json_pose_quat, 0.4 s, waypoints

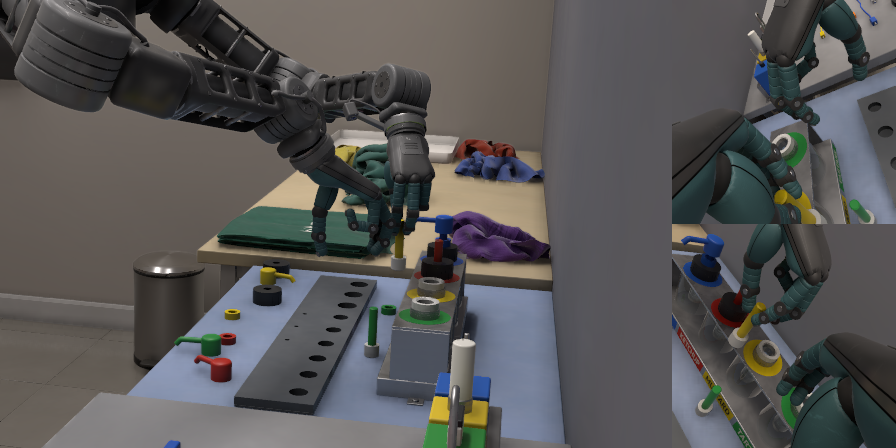R 483 -125 195, 1 0 -100, 89 46 0, 62, tips 15 8 125, 24 86 125, 6 85 125, -10 40 66. L 541 -5 203, -1 0 -100, -35 94 0, 4, tips 15 -37 124, 24 -55 125, 5 -56 125, -10 -44 55. Base. Camera 712 -1510 559, -17 96 -23, 98 19 4
{"right": {"position": [0.483, -0.125, 0.195], "rotation": [0.003, 0.518, 0.855, 0.001], "gripper": 0.062, "thumb": [0.015, 0.008, 0.125], "index": [0.024, 0.086, 0.125], "middle": [0.006, 0.085, 0.125], "ring": [-0.010, 0.040, 0.066]}, "left": {"position": [0.541, -0.005, 0.203], "rotation": [0.004, 0.179, -0.984, -0.001], "gripper": 0.004, "thumb": [0.015, -0.037, 0.124], "index": [0.024, -0.055, 0.125], "middle": [0.005, -0.056, 0.125], "ring": [-0.010, -0.044, 0.055]}, "base": [0.000, 0.000, 0.000]}

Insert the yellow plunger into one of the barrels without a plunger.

{"right": {"position": [0.482, -0.126, 0.192], "rotation": [0.000, 0.507, 0.862, 0.004], "index": [0.024, 0.085, 0.125], "middle": [0.007, 0.085, 0.126], "ring": [-0.010, 0.041, 0.064]}, "left": {"position": [0.592, -0.029, 0.209], "rotation": [-0.002, 0.245, -0.970, -0.002], "gripper": 0.000, "thumb": [0.017, -0.050, 0.119], "index": [0.022, -0.047, 0.122], "middle": [0.006, -0.050, 0.122]}}
